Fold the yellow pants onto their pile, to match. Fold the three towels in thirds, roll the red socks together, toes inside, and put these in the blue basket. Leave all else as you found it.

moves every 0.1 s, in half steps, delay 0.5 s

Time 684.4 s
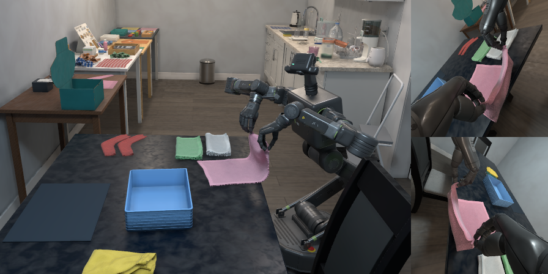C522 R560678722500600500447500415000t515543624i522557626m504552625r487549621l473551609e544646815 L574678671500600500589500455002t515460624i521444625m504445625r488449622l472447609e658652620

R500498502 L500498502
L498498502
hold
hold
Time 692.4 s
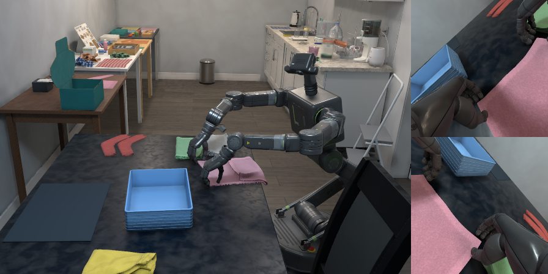C522 R498713708507600502414507450029t515525624i521569625m504569625r487569621l472571609e544661794 L513713652506600502600494500029t515475624i521432625m504432625r487431622l472429609e611655632

Rt500506499i500496499m500498500r500498500l500497500 L502504502t501489497r500502500l500503500
Rt500504499 Lt500498500i500502500r500502500l500503500
Rt500501500r500498500 Lt499504501i500499501r500503500l500503500
R501506504t500499500r500498500l500499500 L502502502t499506502i500498501m500500501
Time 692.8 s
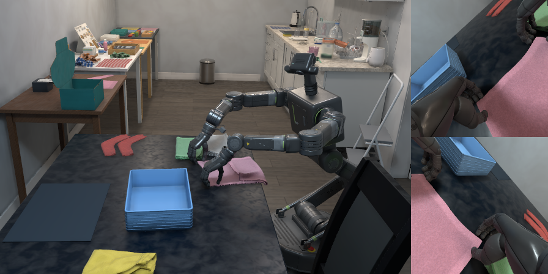C522 R498714708507600501414506450026t515527624i521568625m504569625r487566621l472568610e544662794 L513714652506600502600494500027t515474624i521432625m504432625r487434622l472432609e610655632

Rt500498500i500501500 L504504503t499506502i500498501r500502500l500502500
Lt499506502i500497501
Rt500502500i500499500m500499500 Ll501500500
Rt501506499i500496500m500498500 Lt500505502m500499501r500498500l500497500
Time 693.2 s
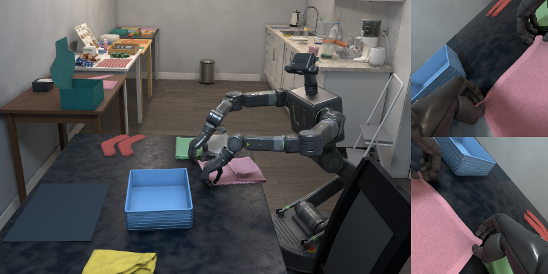C522 R498714708506600501414506450017t515533623i521564625m504566625r487562621l472564609e544662794 L513714652506600502600494500008t516460621i521439624m504437624r487438622l472436609e610656632

Rt501512497i500494499m500496499 Lt500504501r500499500l500499500
Rt502517495i500491498m500495499l500499500 L502504500t500499500i500500501m501500500r500501500l500501500
Rt501513496r500499500l500498500 Lt501494499i500503500m500501500
Rt500506498m500497500r500498500 Lt501493498i500503499
Rt500508497i499494498m500497499r500497500l500498500 Lt501488496i500506498m500504499r500501500l500501500
R504504503t500507497l500498500 Lt501488496i500507498m500504499r500501500l500501500
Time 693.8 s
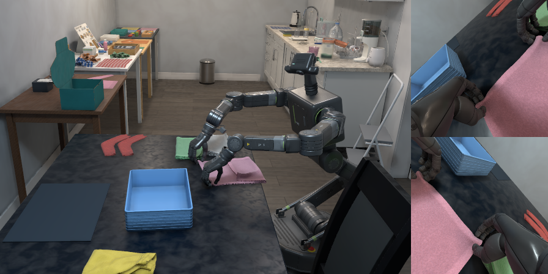C522 R498714708506600501414506450014t516534623i521563625m504565625r487561621l472563609e544662794 L513714652506600502600494500013t515465623i521438624m504437625r488439622l473437609e610656632

Rt501510496i499493498m500497499 Lt501488496i500507498m500504499
Ri500492498 L504502503r500501500l500501500
Rt501510496 Lt501488495i500508497m500503499r500502500l500502500
R501506504t501511496m500497500r500499500l501499500 Lm500503499
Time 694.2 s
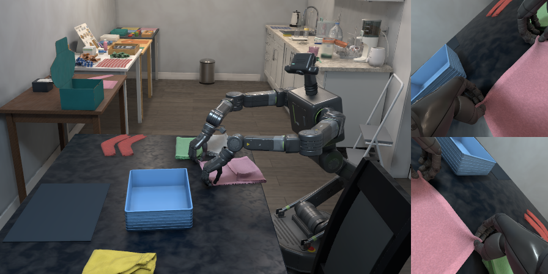C522 R498714708506600501414506450003t516542621i521559624m504561624r487559621l472561609e544662794 L513714652506600502600494500007t516461622i521440624m504438624r488441622l473439609e610656632

Ri500491497 L504504503
Rt501512495m500496499l500499500 Li499508498
Rr500498500l500498500 Lm501503500
R504506503
Lt501488495i500509497r500501500l500501500
Lt501487495m500503499
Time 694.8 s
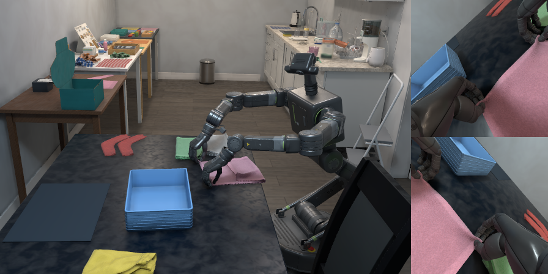C522 R498714708506600501414506450002t516542622i521559624m504559624r487557621l472559609e544662794 L513714652506600502600494500001t517457621i521441624m504441624r488443622l473441609e610656632

Ll500502500
Ri499490497 Li499509497r500501500
hold
Rt501513495m501496499
L502506500
R504504503 L502504500m500503499
R504494503500498502500r500499500l500499500 L504492501498502500500
R504480503499496504500 L504480501497504504500
R504468503499496506500m500496498 L502468502497504506500i500510497r500501500
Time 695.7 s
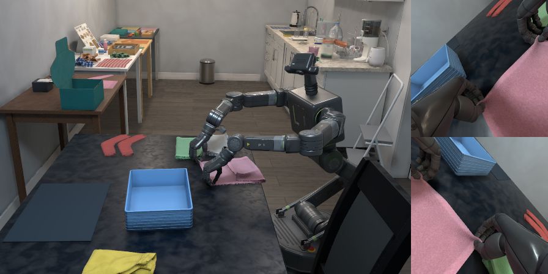C522 R498714708506600501414506450001t516542622i521559625m504558624r487555621l473557609e544662794 L513714652506600502600494500000t517457622i521441624m504443624r488445622l473443609e610656632

R503460505499498506500t501514494 L504460503497504506500t501487495m500503499
R503462505499498506500i500489496 L503460505497502506500
R501464504499496506500 L503464505497502506500m500504499l500501500
R504468501499496506500 L503466505499504506500t500486494i499511496r500501500
R506468503499496506500 L506466503499504506500
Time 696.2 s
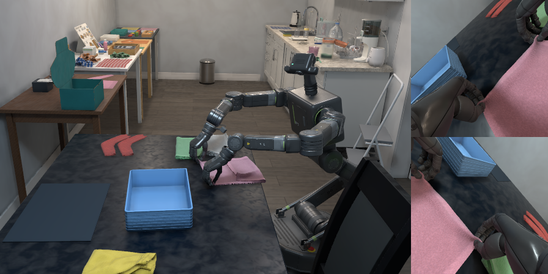C522 R498712708505600501414505448001t516542622i521559625m505558624r487554621l472556609e544662795 L513712652505600501600495499000t517457622i521441625m504443624r488445622l473443609e611655632

R510468504497496506500 L508466503499504508500l500501500
R510466504497496508500 L508466503497504508500
R508466503499496508500 L507466505497504508500
R506466503499496508500e501480506 L507468505497504506500
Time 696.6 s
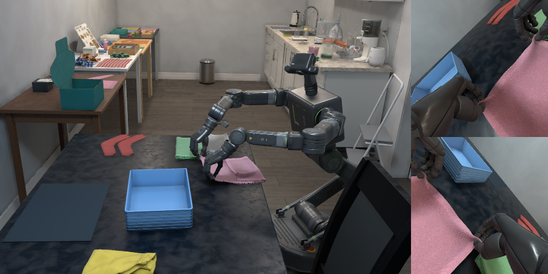C522 R498705708500600500416501446001t517542622i522559625m504558624r487554621l472556609e544658797 L513705652501600499600499497000t517457622i521441625m504443624r488446622l472444609e613653631

R508468503499496506500 L508468503499504506500
R508470503497498506500 L508470503499504506500
R506480503497498504500 L506478503
hold
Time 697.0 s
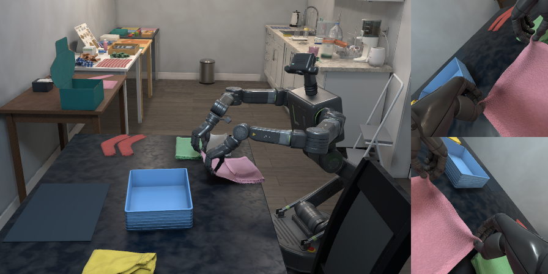C522 R499699708496600499417496444001t517543622i522559625m504558624r487554621l472556609e543656799 L514699653496600498600504494000t517457622i521441625m504444624r488447622l472445609e616652629

L501496504500500502500
hold
L502498502
hold
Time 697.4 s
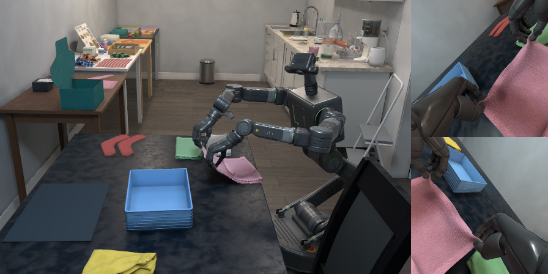C522 R500693708491600498419491443001t517543622i522559625m504558624r487554621l472556609e544652801 L515693653491600497599508491000t517456622i521441625m504444624r488447622l472445609e618650628

R507498505500500502500 L506498503e500494500
R529496509499498508500 L529496507497502506500e526496488
R555492513498496514500 L555492511496504512500e554502476
R571486514497496516500 L571488514495504515500
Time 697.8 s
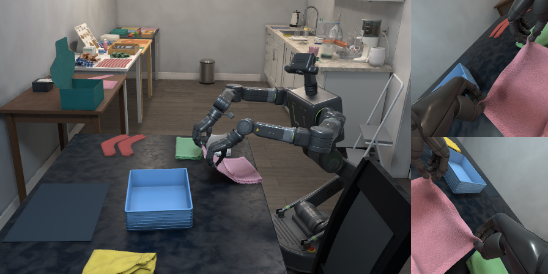C522 R500693708491600497419491442001t517543622i522559625m504558624r487554621l472556609e543652801 L515692653490599497599509491000t517456622i521441625m504444624r488447622l472445609e619650628

R575490514497496516500 L574490516495504515500
R572502516497496516500 L572500516496504513500
R572512516498494514500e499502518 L572510516496506512500
R576516516498494514500e500502512 L574514516496506513500i499512496
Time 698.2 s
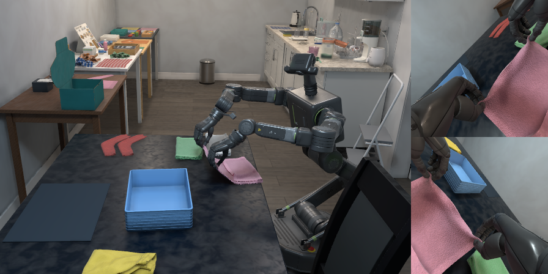C522 R503693709488599497420488442001t517543622i522559625m504558624r487554621l472556609e543652803 L518693654488599496599511490000t517456622i521441625m504444624r488447622l472445609e621649627

R577514514498496514500e499504506 L576516516496506513500
R573520514498496514500e500514498 L572522516496504513500
R567530513498496512500e499520494 L568530515494502511500t501486494m501504498
R563534514498498512500e498522488 L563530514496502512500
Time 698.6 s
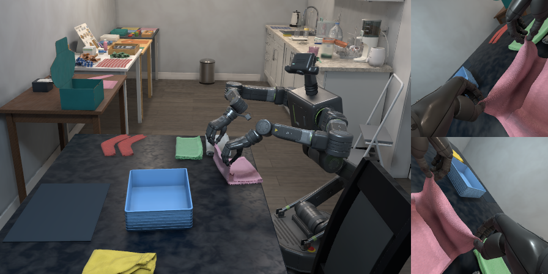C522 R518692712476597494423478440001t517543622i522559625m504558624r487554621l472556609e543651809 L533692656478597493597521487000t517456622i521441625m504444625r488447622l472445609e636651622

R561534514498498510500t500513495e499522484 L561532512496502510500
R553532511499498508500e499522482 L551532510497502508500
R541530509499498506500 L541530511497502506500
R533532507499500506500 L533532509499500504500
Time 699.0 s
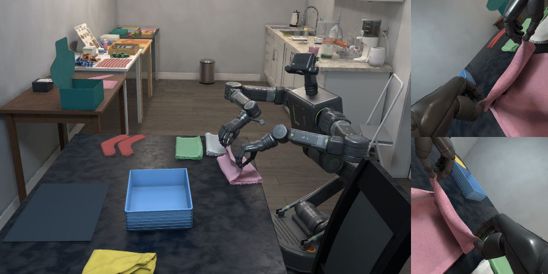C522 R532696714467594491428469438000t517543622i522559625m504558624r487554621l472556609e543653811 L547696659468594491594531483000t517456622i521441625m504444625r488447622l472445609e652656619

R527530506 L529528507499500504500
R519518505 L519518505
hold
R502498502 L502498502
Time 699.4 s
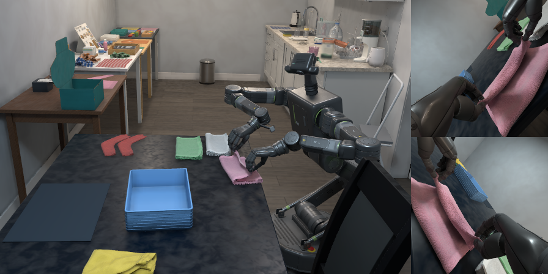C522 R543702716461592490431464437000t517543622i522559625m504558624r487554621l472556609e543657808 L558702661461592489591536481000t517456622i521441625m505443625r488447622l472445609e664659620

hold
hold
R504498503500500502500t500511496i499489497m500496499 Lt500490497i500510497m500503499
R506496503t500510496i499490497 L504496503t500492497i500509497
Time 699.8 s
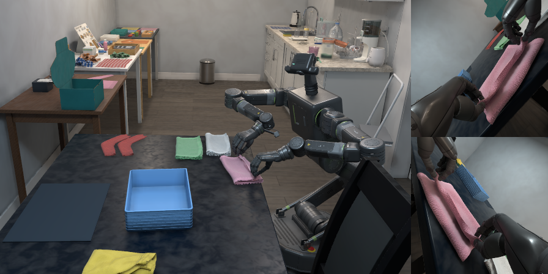C522 R547707717459591489432462438000t517544622i522560625m504558624r487554621l472556609e543661805 L562707662459591489590538481000t517456622i521441625m505443625r488447622l472445609e670660621

R506496503t499506498i499492498m500497499r500501500l500501500 L506496503t499496499i500507498m500501500r500499500l500499500
R504494503t498497501i499497499m500501500r500505500l500505500 L506494503t498504501i500503499m500499500r500496500l500495500
R504494503t498490502i499502500m500504501r500508500l500506500 Lt498511502i500498500m500495500r500492500l499491500
R506496503t498490502i500501500m500503501r500506500l500506500 L504494503i500500499m500497500r500494500l500494500
R506496503t499487501i500506500m500506500r500507500l500507500 L506496503t499513501i500494500m500494500r500492500l500493500
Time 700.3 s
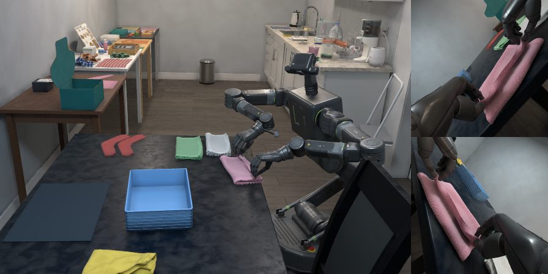C522 R547707717459591489432462438000t517544622i522560625m504558624r487554621l472556609e543662805 L562707662460591489591538481000t517456622i521441626m505443625r488447622l472445609e670660621

R506496503t500496501i500502500m500501500r500502500l500503500 L506494503500500502500t500504500i500498500m500499500r500498500l501498500
R504494503t500494500i500506500m500506500r500505500l500506500 L506496503t500506500i500494500m500494500r500494500l500494500
R504492503t500499500i500502500m500502500r500502500l500502500 L504492503500500500500t500501500i500498500m500498500r500498500l500498500
R501476504501500496500t500496500i500504500m500504500r500504500l500504500 L502476502501500494500t500504500i500496500m500495500r500495500l500495500
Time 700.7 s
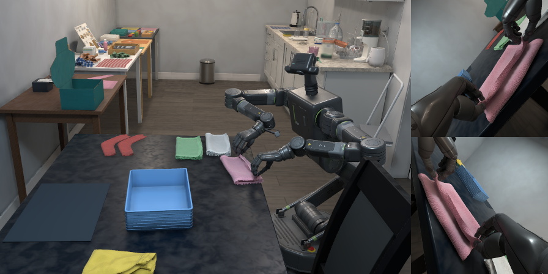C522 R548707717459590489432461438004t516540623i521559625m504559625r487558621l472560609e543661805 L563707662460591489591538481004t516460624i521441625m504442625r488443622l472441609e670660621

R501458506502498490500t500499500i500501500m500501500r500501500l500501500e500468512 L500458502502502490500t500502500m500498500r500498500l500498500
R499446506504498488500t500498500i500502500m500502500r500502500l500502500e499458518 L500446502502502488500t500503500i500497500m500497500r500497500l500497500
R495446505504498488500e501462516 L498446502502502488500
R477444504504496487500e502466527 L480444497502504488500t500501500
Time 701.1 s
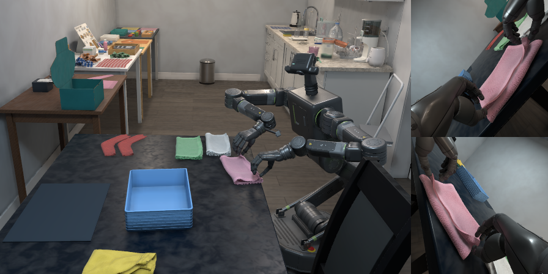C522 R549706717459590489432461438018t515530625i521563625m504563625r487564621l472566610e543661804 L564706662459590489590539481018t515470624i521437625m504437625r488437622l473435609e671660621

R459446503505496485500l500501500e502468535 L461446494502504486500
R445442501505496485500 L449444492503506484500
R445444501504494487500 L447442491503506484500
R447444502504494487500 L449442490502504486500
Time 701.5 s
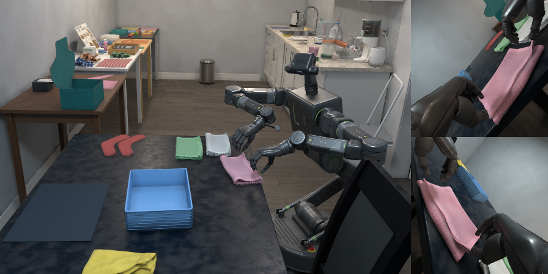C522 R549700718463592490431466437024t515527625i521567625m504567625r487567621l472569610e543656807 L564700662464593490592534480026t515473624i521433625m504433625r488433622l472431609e671659621

R447444502504496487500 L451442490502504486500
R447442502504496487500 L451444490502504486500e432470505
R451448502504496488500 L453448492502504486500e434468509
R469466501501496492500 L470464497501502492500e458476507
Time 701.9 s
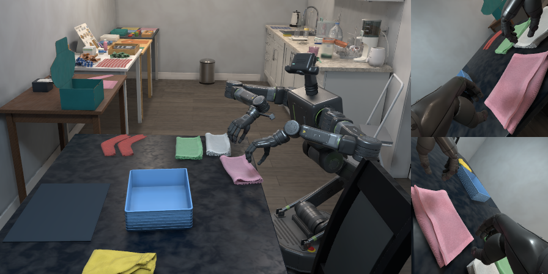C522 R542689718473596493429475434026t515526625i521567625m504567625r487568621l472570609e543650812 L558690661473596492594525478028t515474624i521432625m504432625r488431622l472430609e661656619

R488484502
R502498502 L502498500500500500500
hold
hold
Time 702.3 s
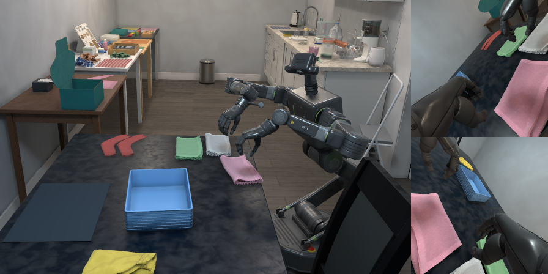C522 R532679718483598496430484431026t515526625i521567625m504567625r487568621l472570609e544645816 L548679658483598495596515475028t515474624i521432625m504432625r488431622l472430609e647651620

B500498501
R502498502 B500492503
B500482507
B500472511
